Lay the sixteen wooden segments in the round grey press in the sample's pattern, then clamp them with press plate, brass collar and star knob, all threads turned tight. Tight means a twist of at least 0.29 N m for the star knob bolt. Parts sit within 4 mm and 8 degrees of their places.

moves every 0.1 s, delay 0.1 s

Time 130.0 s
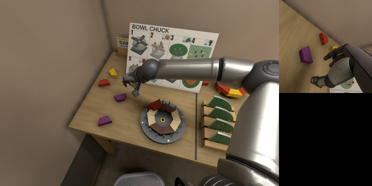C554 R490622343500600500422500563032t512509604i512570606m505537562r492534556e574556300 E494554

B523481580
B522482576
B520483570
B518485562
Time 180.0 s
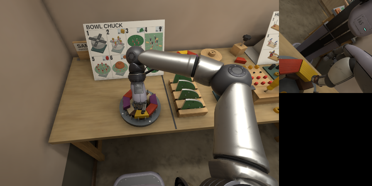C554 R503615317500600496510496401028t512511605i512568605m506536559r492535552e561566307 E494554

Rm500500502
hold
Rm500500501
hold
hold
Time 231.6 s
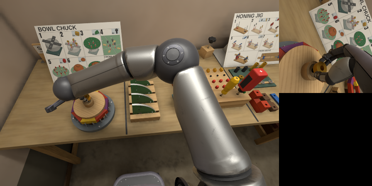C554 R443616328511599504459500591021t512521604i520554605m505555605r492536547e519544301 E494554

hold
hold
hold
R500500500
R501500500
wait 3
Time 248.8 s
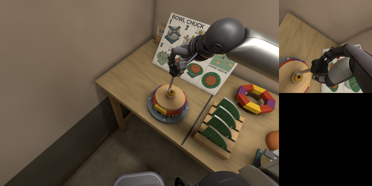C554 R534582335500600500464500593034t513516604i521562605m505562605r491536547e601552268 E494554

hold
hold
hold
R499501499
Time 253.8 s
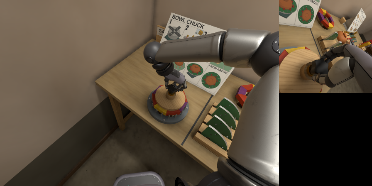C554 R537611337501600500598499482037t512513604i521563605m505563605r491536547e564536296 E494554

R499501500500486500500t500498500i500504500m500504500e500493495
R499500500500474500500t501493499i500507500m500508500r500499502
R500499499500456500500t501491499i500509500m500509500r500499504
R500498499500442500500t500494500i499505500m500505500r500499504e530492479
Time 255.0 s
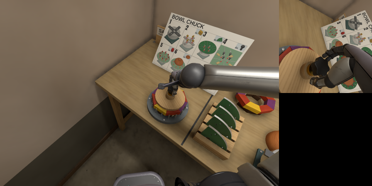C554 R537612337501600499494501600053t513506605i520572605m505573605r492534555e594541273 E494554

R499500500501446500500
R499499501501448500500
R499499501500449500500
R499499501500448500500
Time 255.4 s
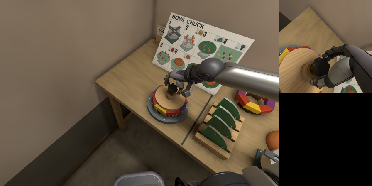C554 R537612337501600499436501577053t513506605i520572605m505573605r492534555e601549267 E494554

R499500500500445500500
R498500499500440501500
R498499499500435501500
R498499499499430501500
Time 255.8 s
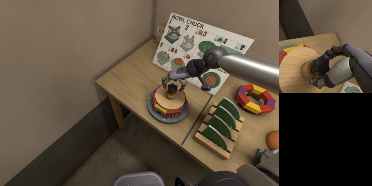C554 R537612337502600500402502522053t513506605i520572605m505573605r492534555e599553273 E494554

R498498499499428501500
R497499499499427501500
R498499499500427501500e458502542
R499499498500427500500
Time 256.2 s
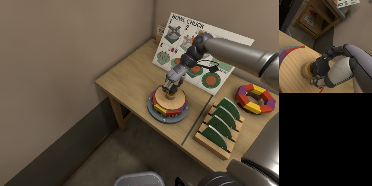C554 R537612337501600500419501442053t513506605i520572605m505573605r492534555e588552287 E494554

R499499498500427500500
R500499498499429499500
R500499499499436499500
R500499500500447499500
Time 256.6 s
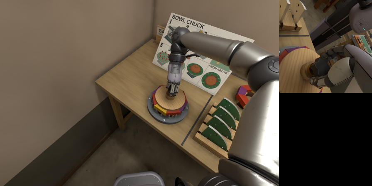C554 R537612336500600500490500401053t513506605i520572605m505573605r492534555e575553298 E494554

R500499500500465499500e489499505
R500499499
hold
hold
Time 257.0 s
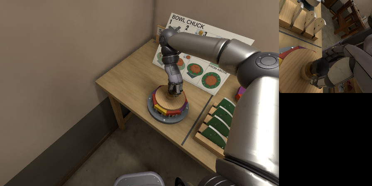C554 R537612337501600500529499404053t513506605i520572605m505573605r492534555e569552301 E494554

hold
Rt500503500i500496500m500497500
R498499498501501501500t500505500i500495500m500495500
R498499498501502501500i500495500m500495500
R498499499501504500500t500504500i500495500m500495500
R499499499500513500500t500504500i500495500m500495500
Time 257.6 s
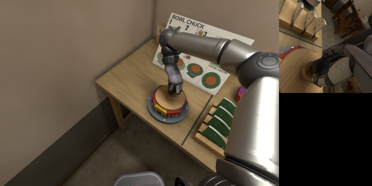C554 R537612336500600500528500404045t513510605i520568605m505568606r492534555e570552301 E494554

R499499499500526500500t500504500i500495500m500495500
R499500499500543500500t500504500i500495500m500494500
R499500499500557500500t500499500i500495500m500499500
R499500500500565500500t501504500i500499500m500498499
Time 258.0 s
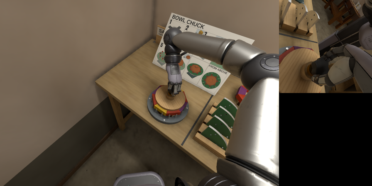C554 R537612336500600500503500400039t512512605i520563605m506565606r492534555e572552300 E494554

R499500500500569501500t502510498i500497499m500495498r500500498
R499499500500570501500t502516498i499495499m499492498e543504467
R499499500500570501500i499494499m499491498r500500497
R499499500500570500500t502515498i499493499m499490498
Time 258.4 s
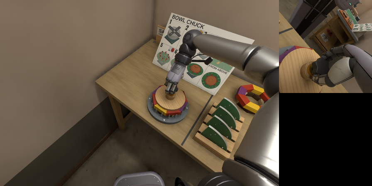C554 R537612336500600500432501427037t512514604i520562605m506565605r492534554e584553292 E494554

R499499500501569500500r500500498
R499499500501569501500r500500498
R499499500501569501500e528501456
R498499500501566501500r500500498e517490464
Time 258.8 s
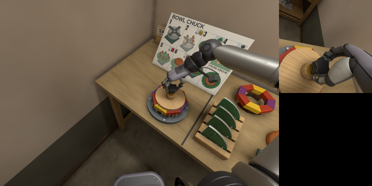C554 R537612337502600500400502500037t512514605i520562605m505565606r492534551e597553278 E494554

R497499500501562501500e500465475
R498499500501553501500r500500498e481442485
R499499500501544501500
R500499500501536501500e457435498
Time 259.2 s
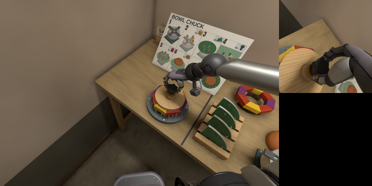C554 R536612337501600500426501567037t512514605i520562605m505564606r492534549e598544269 E494554

R500499499500532500500t501515497r500501499
R500499499499533500500
R500500499499540500500
R500499499500548501500
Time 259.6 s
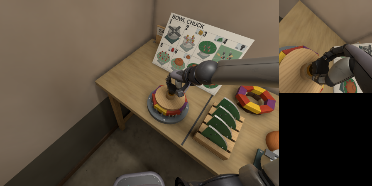C554 R537612337501600500459500591037t512514605i520562605m505565606r492535548e583524268 E494554

R500499499502557501500r499501499
R500499499502563500500
R499499499501567500500
R499499499500569500500
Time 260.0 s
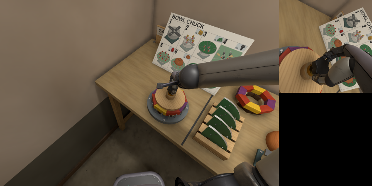C554 R537612337500600500518500598037t513514605i520562605m505565606r491536547e576521273 E494554

R499499499500570500500
R500499499500570500500e454505530
R499499498500569500500
R499499498500569500500e471516527
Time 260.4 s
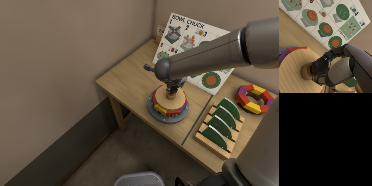C554 R537612337500600500584500554037t512513604i520561605m505564606r491536547e559520284 E494554

R499499498500564500500
R498499498500555500500
R498499498500539500500e492513513
R498499498500521500500
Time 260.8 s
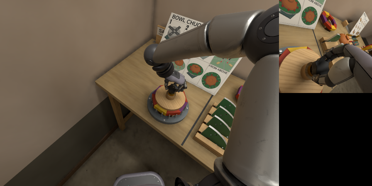C554 R537612337500600500598500480037t512513604i520561605m505564606r491536547e550525292 E494554

R499499499500508500500
hold
hold
Rt501514498m500492498
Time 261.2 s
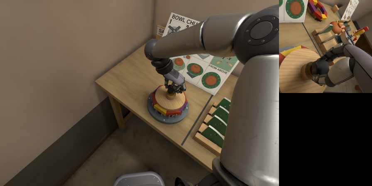C554 R537612337500600500593500462037t512513604i520561605m505564606r491536547e550527294 E494554

Rt500507499i500497499m500496499
R499499499500497500500t500499500i500501500m500501500
R499499499500487500500t500498500i500502500m500502500
R499499499500474500500t500497500i500503500m500503500
R499499499501456500500t500497500i500504500m500504500e511486485
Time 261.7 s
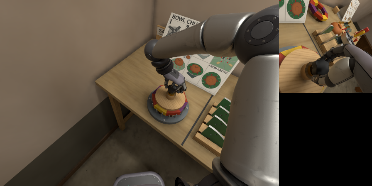C554 R537612337500600500594500466040t512512605i520563605m505566606r491536547e550527293 E494554

R499499499501442500500t500494500i500508500m500507500r500499502
R499499500500432500500t500496500m500505500r500498505e528484475
R499499499500429499500r501498506
R498499499500428499500m500500499e545493471
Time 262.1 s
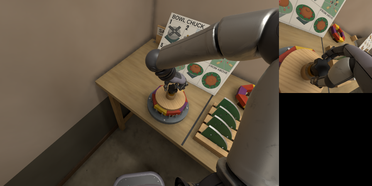C554 R538612337500600500597500526051t512507605i520570605m505572606r491535549e555521287 E494554

R498499499500428500500r500500504
R498499499500428500500
R498499499500430500500
R498499499501437500500r500500501
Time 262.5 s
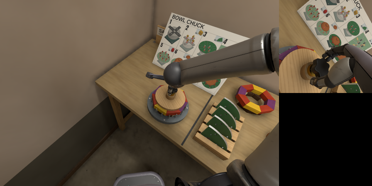C554 R537612337500600500544500590053t512506604i520572605m505572605r491534555e571520277 E494554

R498500499500445500500
R498500499500451500500e506497487
R499499500500458499500e499495493
R499498502502465500500
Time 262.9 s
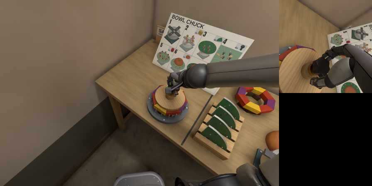C554 R537612337500600499477501597053t512506604i520572605m505572605r491534555e581522269 E494554

R499498502502470500500
R499499501501472500500
R500500499500472500500
R499500499500465500500
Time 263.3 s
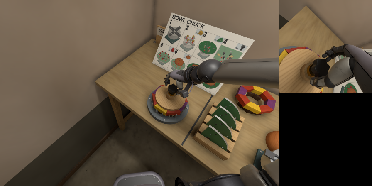C554 R537612337500600500442500581053t512506604i520572605m505572605r491534555e590530268 E494554

R498500499500456499500
R499499499500447499500
R500499499500439500500
R499499499500433500500
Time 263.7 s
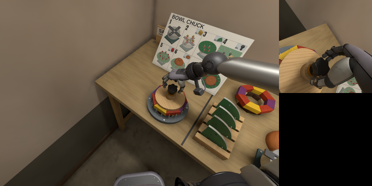C554 R537612337501600500411501546053t512506604i520572605m505572605r491534555e599548270 E494554

R498499499500429501500
R497499499500428501500
R498499499500428501500
R498499499500428500500
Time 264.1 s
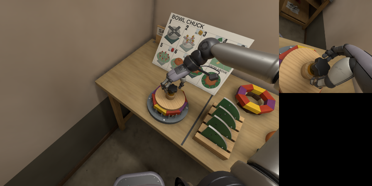C554 R537612337501600500405501469053t512506604i520572605m505572605r491534555e591551284 E494554

R499499498500427500500e457502536
R499500498500427499500
R500500499500428499500
R500499499500430499500
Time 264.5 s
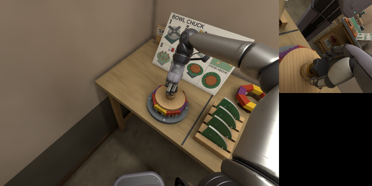C554 R537612336499600501461500408053t512506604i520572605m505572605r491534555e577551296 E494554

R500499499500438499500
R500498499500450499500e486495505
R500498499500469499500
hold
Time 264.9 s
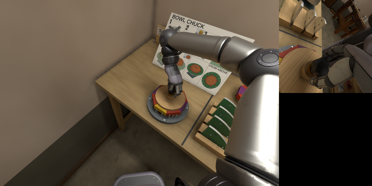C554 R537612336499600500534500406053t512506604i520572605m505572605r491534555e568549300 E494554

hold
hold
Rt500501500i500499500m500499500
R499500499501501499500t500505500i500495500m500495500
hold
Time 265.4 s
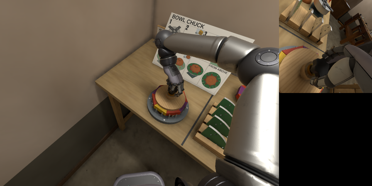C554 R537612336500600500546500411053t512506604i520572605m505572605r491534555e567549301 E494554

R499499500501502499500t500505500i500495500m500495500
R499499500500504500500t500504500i500495500m500495500
R499499500500514500500t500504500i500495500m500495500
R499500499500526500500t500504500i500499500m500495500
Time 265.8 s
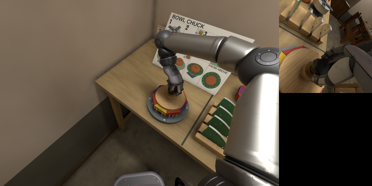C554 R537612337501600501544500410041t512512605i520566605m505566605r491534555e567549301 E494554

R499500499500544500500t501500500m501500500
R499500499500558501500t501505499i500497499m500498499r500500499
R498499499501567501500t502511498i499494499m500495498r500500498e531506485
R499499499501570501500t502514498i499493499m499492498r500500497
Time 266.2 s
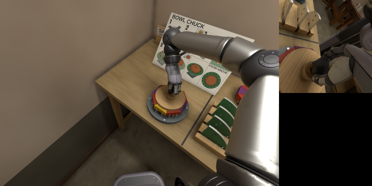C554 R537612336501600501503501400039t512513604i520564605m506565605r491534555e571550300 E494554

R499498499500570500500m499491498
R499498500500571501500t502514498i500493499m499490498r500500498
R498499500500571501500r500500498
R499499500501571501500m500491498r500500498
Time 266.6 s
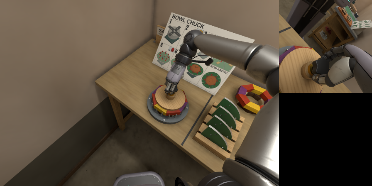C554 R537612337501600501429501430036t512514604i520563605m505564605r491534552e583551291 E494554

R499499500501571501500t501513498r500500498e538502454
R499499500501570501500
R499499500501566501500r500501498
R499499500501562501500
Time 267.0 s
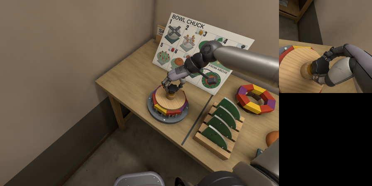C554 R537612337502600500400502507036t513515604i520563605m506564605r491534550e596551277 E494554

R498499500501553501500
R498498499501543501500r500501498
R499499499501534501500
R499499500501530500500
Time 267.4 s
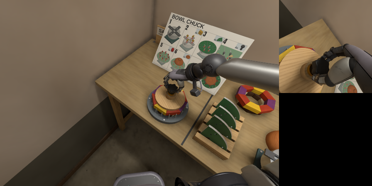C554 R536612337501600500425500566036t512514604i520562605m506564605r491535548e597542269 E494554

R499499500500529500500
R499499498499528500500e451452504
R499499499499527501500e476478502
R500499499500527501500
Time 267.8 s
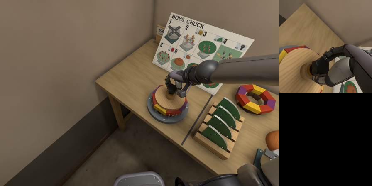C554 R537612337501600500452500588036t512514604i520562605m506564605r491536547e581522269 E494554

R500499499501527501500
R500498499501527500500
R499498500501530500500
R499499500501542500500
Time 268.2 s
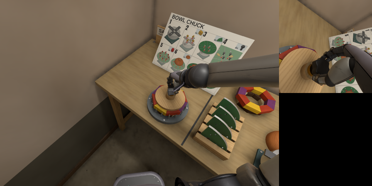C554 R537612337500600500481500598036t512514604i520562605m506564605r491536547e581523269 E494554

R499499500501556500500
R500499499501566500500
R500499499501570500500
R500499499501571500500
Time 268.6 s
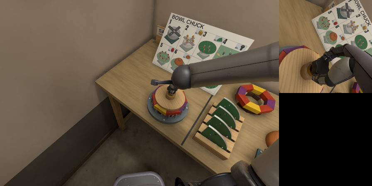C554 R537613337500600500537500593036t513514605i520562605m506564605r491536547e573521277 E494554

R499499499501571500500
R499499499501571500500t502515497i499495499r500501500e460511528
R499499499501569500500
R499499499500561500500e480517522
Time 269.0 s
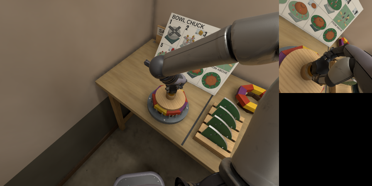C554 R538613337501600501594499534036t512514605i520562605m506563605r491536547e556521287 E494554

R499499499500549500500
R499498499500530500500
hold
hold
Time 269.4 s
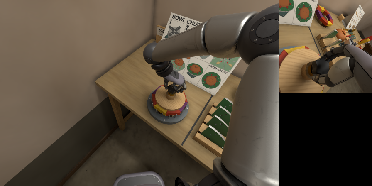C554 R537613337501600500596499473036t512514604i520562605m506564605r491537547e550526293 E494554

R499498499500501500500
hold
hold
Rt501510499i500496500m499494499
R499498500501497500500t500503500i500499500m500498500
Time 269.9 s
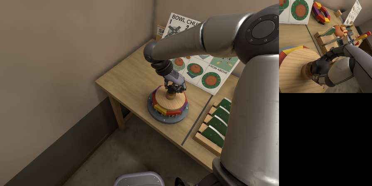C554 R537613337501600500595499470036t513514604i520562605m506564605r491537547e550526293 E494554

R499498500500487500500t500499500i500501500m500501500
R499499500500474500500t500498500i500502500m500502500e508493492
R499499499500456500500t500497500i500503500m500503500
R499499499500442500500t500496500i500504500m500505500e522485479
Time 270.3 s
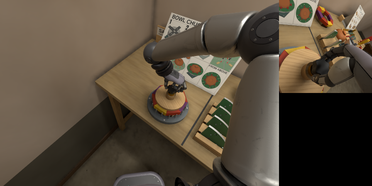C554 R537612337501600500598500482040t513512605i520564605m505565606r491537547e550525292 E494554

R499499499500433500500t500494500i500507500m500506500r500499504
R499499499500430499500t500496500e538489473
R499500499500430499500r500499504
R498500499500430499500i500501500r500499504e552502469
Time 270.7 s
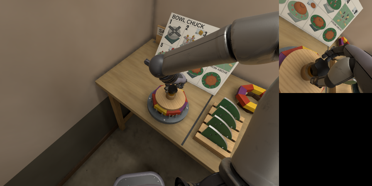C554 R537612337500600500586500552051t513507605i520571605m505571606r491536550e559520284 E494554

R498500499500429500500r500499504
R498499499500431500500
R498499499500440500500r500499502
R499499499500451499500
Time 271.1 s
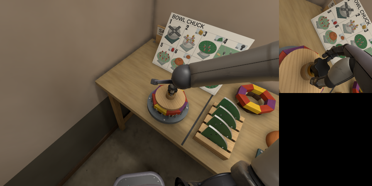C554 R537612337500600500519500598053t512507605i520572605m505572606r492534554e577522274 E494554

R498499499500459499500
R498499500500463500500e494491495
R499499501501468500500e507503497
R500498502501472500500
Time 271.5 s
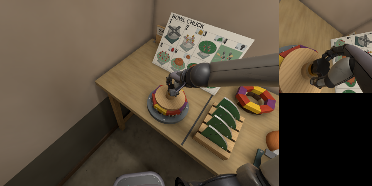C554 R537612336501600499466501594053t512506605i520572605m505572606r492534555e580521269 E494554

R500499501501474500500
R500500499500474500500
R499500499500475500500
R498499499500469499500
